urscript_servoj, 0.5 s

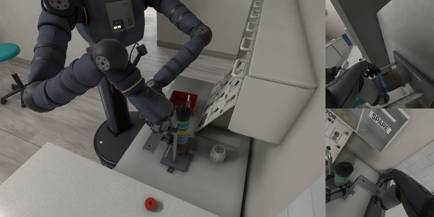R joints 53 38 -29 97 54 -89 9, 608 -239 270, -1 0 -100, 92 38 0, 25, tips 15 27 124, 24 67 125, 7 67 125, -10 43 56, -22 42 51. L joints 70 3 -116 89 -15 -66 34, 566 -112 101, 91 22 -34, -23 97 0, 64, tips 15 -8 124, 21 -86 125, 4 -87 125, -12 -87 122, -27 -89 109. Torso joints 683. Camera 865 -474 661, -53 51 -68, 69 72 0
servoj([0.9200, 0.6681, -0.5037, 1.6960, 0.9393, -1.5457, 0.1581]) # right
rq_move(188) # right
set_thumb([0.015, 0.027, 0.124]) # right
set_index([0.024, 0.067, 0.125]) # right
set_middle([0.007, 0.067, 0.125]) # right
set_ring([-0.010, 0.043, 0.056]) # right
set_little([-0.022, 0.042, 0.051]) # right
servoj([1.2242, 0.0554, -2.0244, 1.5578, -0.2636, -1.1510, 0.5916]) # left
rq_move(85) # left
set_thumb([0.015, -0.008, 0.124]) # left
set_index([0.021, -0.086, 0.125]) # left
set_middle([0.004, -0.087, 0.125]) # left
set_ring([-0.012, -0.087, 0.122]) # left
set_little([-0.027, -0.089, 0.109]) # left
set_torso([0.683])

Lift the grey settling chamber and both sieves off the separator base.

servoj([0.9065, 0.7753, -0.4196, 1.4083, 1.0580, -1.4222, -0.1742]) # right
rq_move(227) # right
set_thumb([0.016, 0.041, 0.120]) # right
set_index([0.023, 0.060, 0.124]) # right
set_middle([0.006, 0.060, 0.123]) # right
set_little([-0.021, 0.041, 0.052]) # right
servoj([1.2306, 0.0610, -2.0238, 1.5486, -0.2636, -1.1335, 0.5971]) # left
rq_move(118) # left
set_thumb([0.015, -0.010, 0.124]) # left
set_index([0.021, -0.076, 0.125]) # left
set_middle([0.004, -0.077, 0.125]) # left
set_ring([-0.012, -0.077, 0.122]) # left
set_little([-0.027, -0.077, 0.109]) # left
